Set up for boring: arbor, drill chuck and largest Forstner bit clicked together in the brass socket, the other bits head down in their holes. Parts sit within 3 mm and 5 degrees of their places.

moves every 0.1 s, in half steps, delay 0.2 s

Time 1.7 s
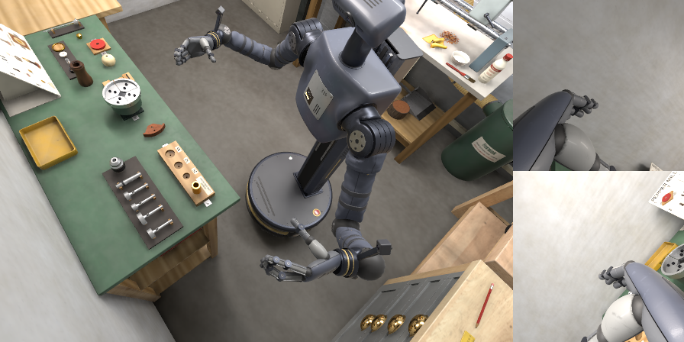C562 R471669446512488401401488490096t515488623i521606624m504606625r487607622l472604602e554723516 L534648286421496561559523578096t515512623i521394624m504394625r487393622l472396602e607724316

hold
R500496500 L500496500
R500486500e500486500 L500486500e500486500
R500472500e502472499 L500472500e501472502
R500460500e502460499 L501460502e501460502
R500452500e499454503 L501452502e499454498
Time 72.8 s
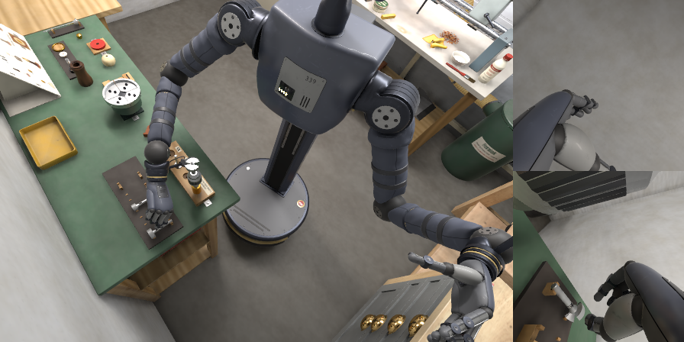C562 R447720316458577451559482421011t515529625i515565625m506543574r490540566l478539559e453681436 L585612257400496505504523597096t515512623i521394624m504394625r487393622l472396602e628687323

hold
R502520495
R502540490501502497500e506506486
R501544488e505506484
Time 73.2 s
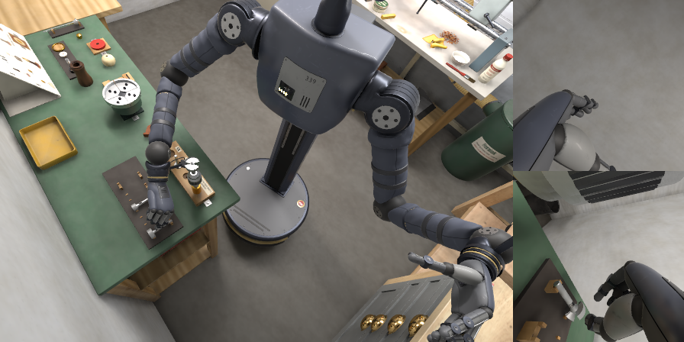C562 R447721316457575450561483422011t515529625i515565625m506543574r490540566l478539559e453681437 L585612257400496505504523597096t515512623i521394624m504394625r487393622l472396602e628687323

R498534492500500500500
R499524494
R500516496
R501512497
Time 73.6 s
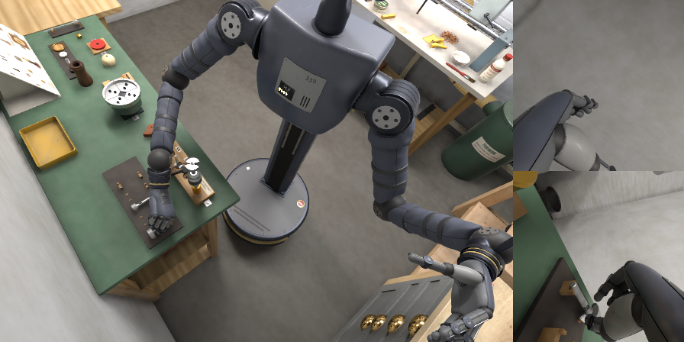C562 R447729314457576451560483422011t515529625i515565625m506543574r490540566l478539559e454682434 L585612257400496505504523597096t515512623i521394624m504394625r487393622l472396602e628687323

R500508500
hold
hold
R500500500t500505500i500496500
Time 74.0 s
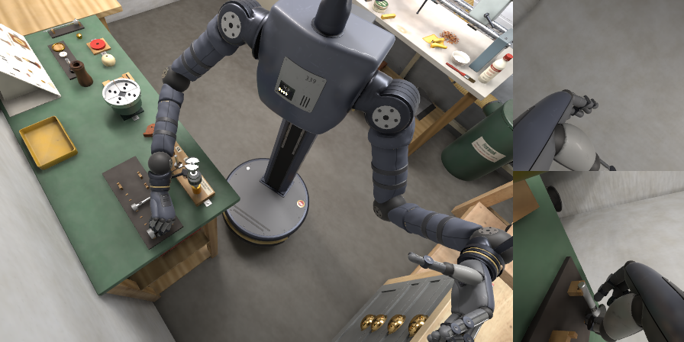C562 R447732313457575450560483422011t515529625i515565625m506543574r490540566l478539559e455683433 L585612257400496505504523597096t515512623i521394624m504394625r487393622l472396602e628687323

Rt500506500
Rt500506500i501495500
Rt500505500i501495500
Rt500505500i501495500
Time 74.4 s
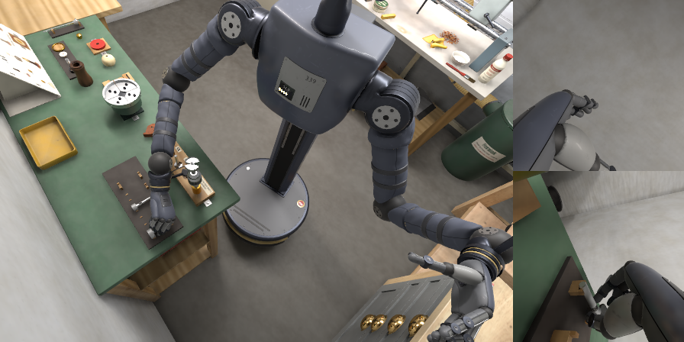C562 R447732313457575450560483422006t515532625i515562625m506543574r490540566l478539559e455683433 L585612257400496505504523597096t515512623i521394624m504394625r487393622l472396602e628687323

Rt500505500i500495500
Rt500502499i500498499
Rt501507498i501494498m500500498r500500499l501500499
R500498500t501510496i502492496m500500497r500500497l501500497
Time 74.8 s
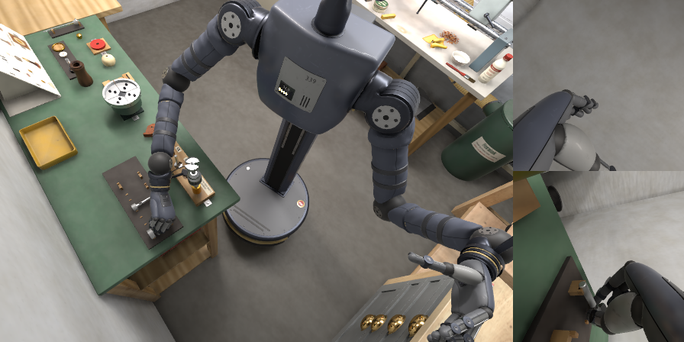C562 R447732313457575450560483422000t515536625i516558626m506543574r490540566l478539559e455683433 L585612257400496505504523597096t515512623i521394624m504394625r487393622l472396602e628687323

R500490500t501509497i501492497m500500497
R500482500t501510497i501491497m500500497r500500497
R498476501503500496500m500500497r500500497l501501498
R499474503508500489500m500500497l501501498
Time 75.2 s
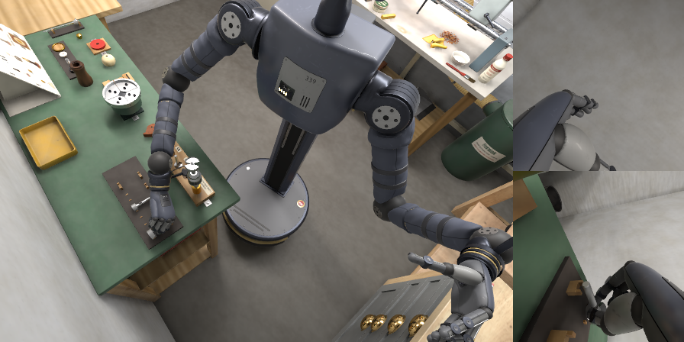C562 R447730313457575450560483422000t515537624i516557625m506544572r490540563l479539557e455683433 L585612257400496505504523597096t515512623i521394624m504394625r487393622l472396602e628687323

R497474508513500482500m500500497r500500497l500501498
R495476516517500477500
R492476531520500474500m500500497r500501497l500500498e461462507
R489474544523500470500
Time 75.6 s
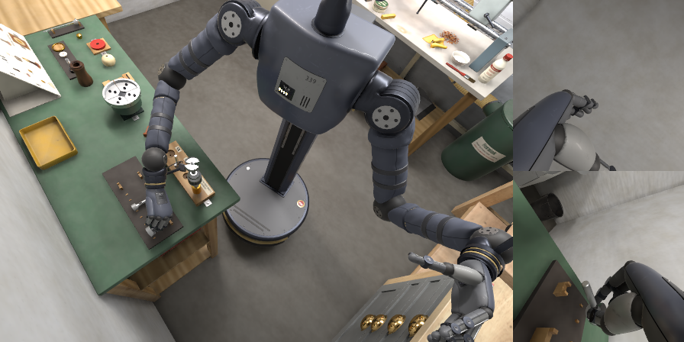C562 R447726315465582456558483421000t515537625i516557625m507544568r490540560l479540554e452680432 L585612257400496505504523597096t515512623i521394624m504394625r487393622l472396602e628687323

R485474558524500469500m500500497r500501498l500501498
R485474566524500467500
R483476575524500467500t500509497m500501498r500501499l500501498
R481478580524500469500
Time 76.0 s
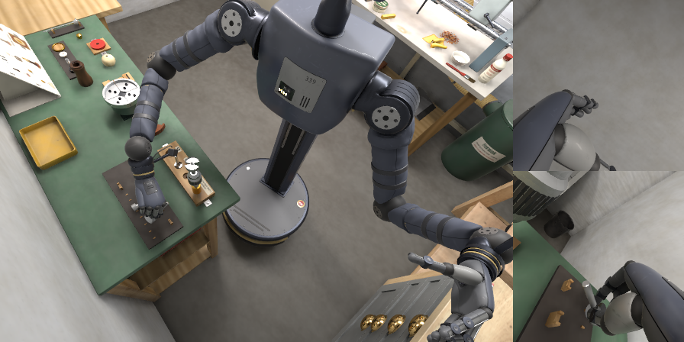C562 R445721325483594471555484418000t515537625i516557625m507544565r490541557l478541552e444672435 L585612257400496505504523597096t515512623i521394624m504394625r487393622l472396602e628687323

R479478585523500470500
R481482589524500469500t501509497m500500499r499501499
R482484591524500469500
R486488589524498467500
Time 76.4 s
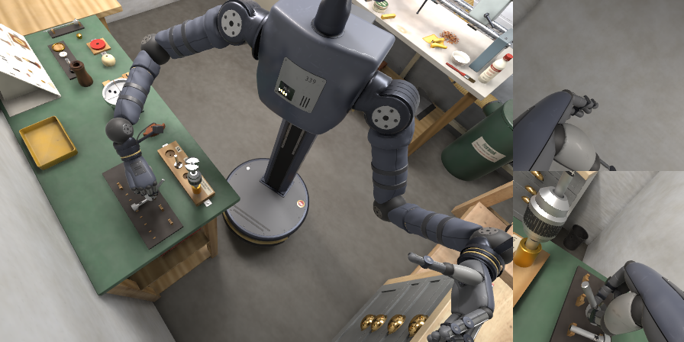C562 R442716343506599487551486415000t515537624i516557625m507545564r490542557l478541551e440663444 L585612257400496505504523597096t515512623i521394624m504394625r487393622l472396602e628687323

R491494586524500467500
R496498583524500469500
R502504578524500469500
R507508573524500469500
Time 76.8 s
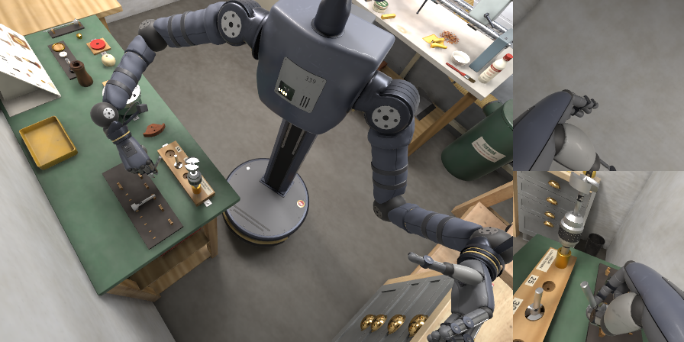C562 R440714361526597502549489413000t515537624i516557625m507545563r489542556l478542551e438656452 L585612257400496505504523597096t515512623i521394624m504394625r487393622l472396602e628687323

R512516566524498469500
R515520555524498469500
R518524543523500470500
R518524534522500473500
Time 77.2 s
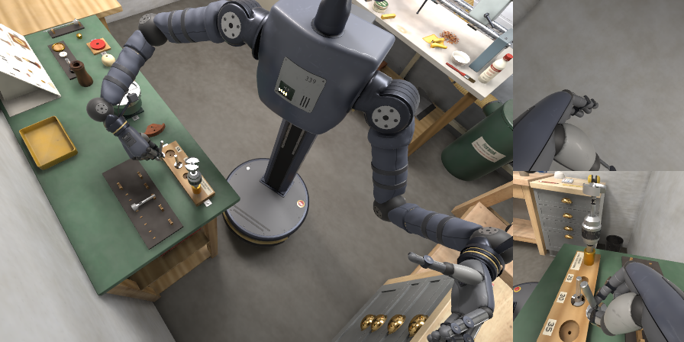C562 R443716379549585521547494412000t515537624i516557625m507545563r489542556l478542551e438654455 L585612257400496505504523597096t515512623i521394624m504394625r487393622l472396602e628687323

R513524520519500476500
R508520511517498480500
R505516504510498485500
R501514502507500492500
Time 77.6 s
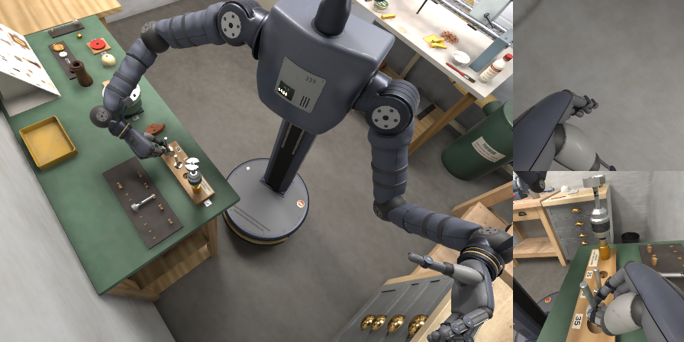C562 R446721385564570532546498411000t515537624i516557625m507545563r489542556l478542551e440658452 L585612257400496505504523597096t515512623i521394624m504394625r487393622l472396602e628687323

R500508500
R500502500502500499500
hold
hold
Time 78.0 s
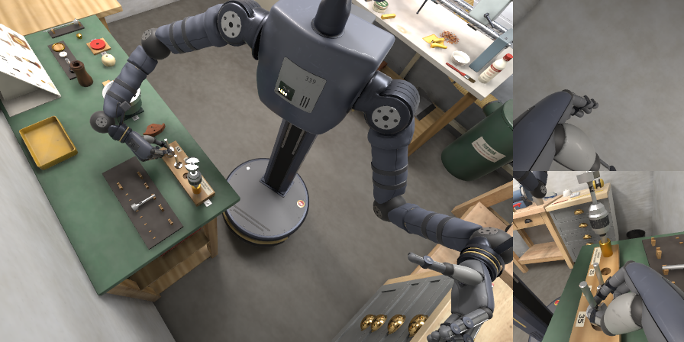C562 R447723386568564535546500411000t515537624i516557625m507545563r489542556l478542551e440662448 L585612257400496505504523597096t515512623i521394624m504394625r487393622l472396602e628687323

R498508501502500504500
R498514501
R498512501502500504500
R500508500
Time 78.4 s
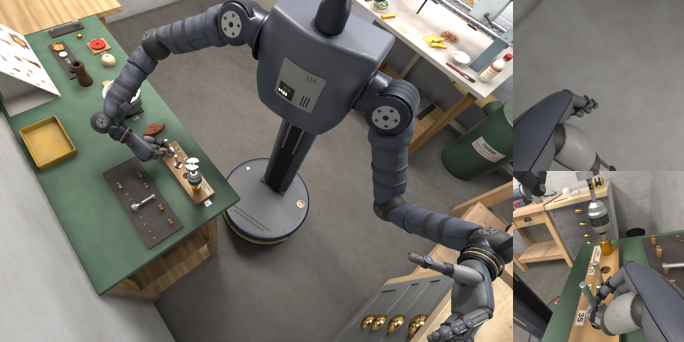C562 R447723386567564536546501411000t515537624i516557625m507545563r489542556l478542551e440662448 L585612257400496505504523597096t515512623i521394624m504394625r487393622l472396602e628687323

R500506500
R500506500
R500510500
R500512500
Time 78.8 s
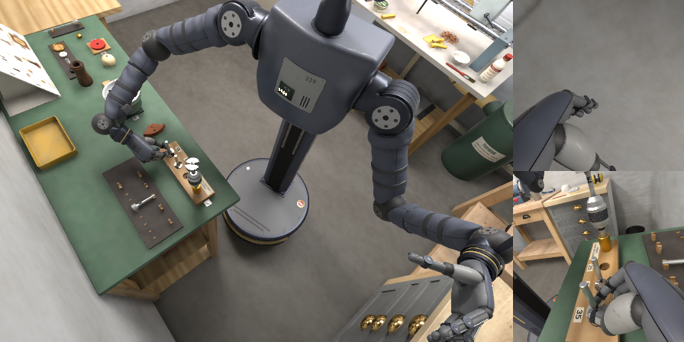C562 R447726386567565536546502411000t515537624i516557625m507545563r489542556l478542551e440663447 L585612257400496505504523597096t515512623i521394624m504394625r487393622l472396602e628687323

hold
hold
hold
R498516501t500510497r500501500
R498526501i501490497
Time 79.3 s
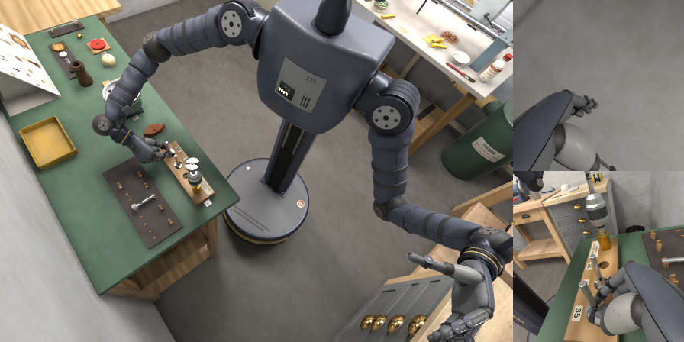C562 R447727386567565536546502411000t516537624i516557625m507545563r489542556l478542551e441663447 L586612257400496505504523597096t515512623i521394624m504394625r487393622l472396602e628687323

R497530504i502490497
R496530505500500500500
R494534505
R495538507
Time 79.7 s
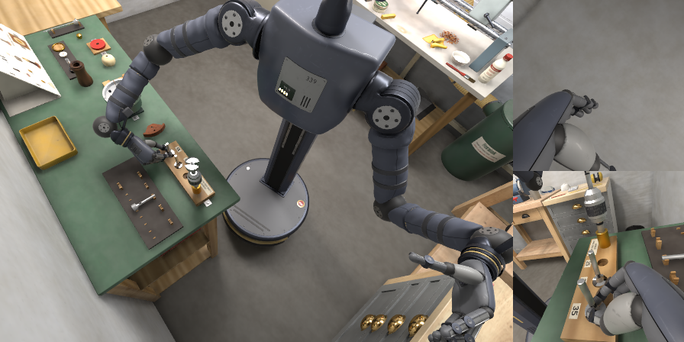C562 R446730386567565536546501411000t517536625i516556625m507545563r490543556l478542551e441665445 L586612257400496505504523597096t515512623i521394624m504394625r487393622l472396602e628687323

R496538509
R497534508
R499522507
R502510508
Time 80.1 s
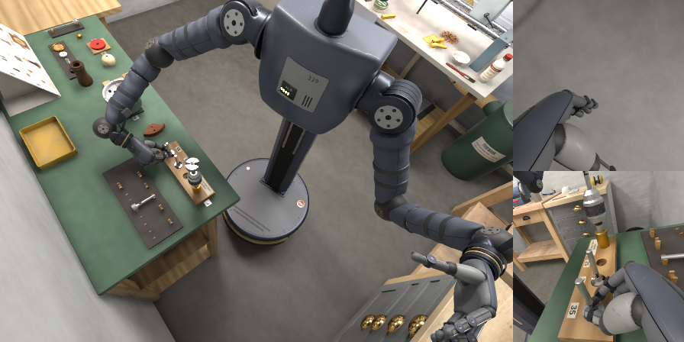C562 R446730385568564535546500411000t520536625i519555625m507545563r490543556l478542551e441666442 L587612257400496505504523597096t515512623i521394624m504394625r487393622l472396602e628687323

R503508505
R503508505
hold
hold
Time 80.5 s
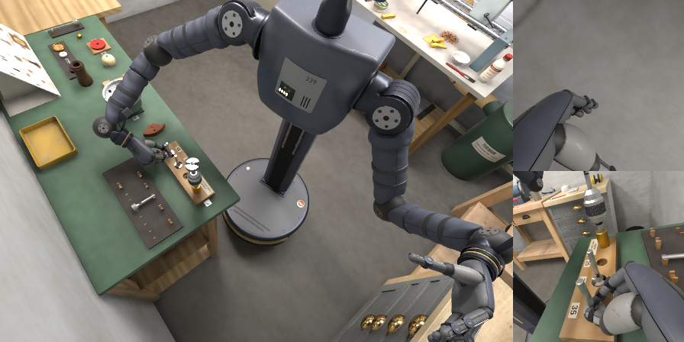C562 R446730386567565536546501411000t518536625i518556625m507545563r490543556l478542551e441665445 L586612257400496505504523597096t515512623i521394624m504394625r487393622l472396602e628687323

R500508504t499509498i500493498
R500506504t500503499i500498499
R500504504t500499500i500501500
R499500503t500498500i500502500
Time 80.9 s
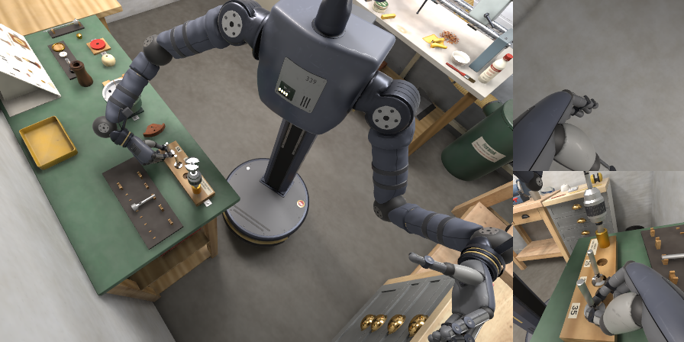C562 R446730386567565536546501411000t518536625i517556625m507545563r490543556l478542551e441665445 L586612257400496505504523597096t515512623i521394624m504394625r487393622l472396602e628687323

R496490502t500496500i500503500
R492482497t500495500i500504500
R487472493497500504500t499493500i499507500m500499505r500498503l500499504
R485466490495498507500t498495500m500499506r501497504l500499503
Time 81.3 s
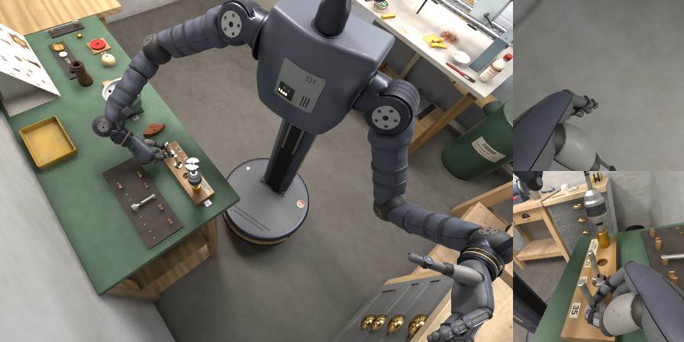C562 R446728386567565536546502411004t518534625i517560626m507545563r490543556l478542551e441664445 L585612257400496505504523597096t515512623i521394624m504394625r487393622l472396602e628687323

R488468486489498517500m500500507r500498506l501498506
R490474481483496527500i499501500m500500502l500500503
R491480473478496532500t499500500m500500502l500500503
R490482464479496533500t499501500i499498500m500500502r500500502l500500502
